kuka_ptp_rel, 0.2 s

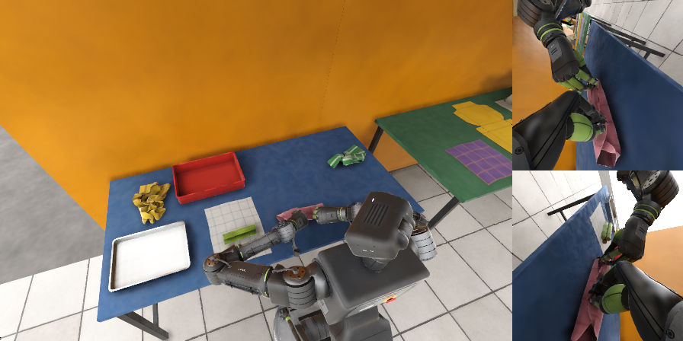R joints 30 45 -51 143 32 -65 -18, 363 -62 858, 59 1 -81, 11 99 9, 0, tips 15 39 125, 23 48 125, 4 48 125, -12 47 122, -27 49 109. L joints 55 50 -76 140 31 -55 -3, 376 54 860, 58 -2 -81, -8 99 -8, 0, tips 15 -39 125, 22 -51 126, 2 -46 125, -12 -47 122, -28 -49 109. Torso joints 353. Base. Camera -146 403 1909, 64 -19 -74, -31 -95 -2

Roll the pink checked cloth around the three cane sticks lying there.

L: PTP_REL {A1 0.05, A2 0.01, A3 0.01, A4 -0.14, A5 0.12, A6 0.11, A7 -0.10}
